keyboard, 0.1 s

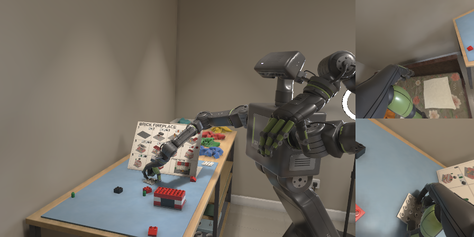R -123 598 1415, 0 100 1, -80 0 60, 30, tips 16 16 108, 16 78 108, 7 44 68, -10 40 61, -21 40 55. L 261 182 647, 0 100 0, 97 0 23, 96, tips 15 12 123, 21 -106 124, 4 -106 125, -13 -107 122, -28 -104 102. Base. Camera 1410, 1 18 98, 100 -3 0

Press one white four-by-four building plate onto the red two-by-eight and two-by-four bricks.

R> r7 s1 x15 middle 0 0 -1 ring 0 0 -1
